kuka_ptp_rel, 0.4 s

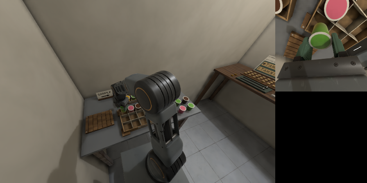R joints -18 16 114 0 50 62, 441 122 107, 0 -1 -100, -69 -73 1, 50. Torso joints 430. Camera 18 142 662, 68 -22 -70, -31 -95 0

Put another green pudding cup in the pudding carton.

PTP_REL {A1 -0.19, A2 0.69, A3 0.25, A4 -0.02, A5 -0.94, A6 0.21}
GRIP(47.7)
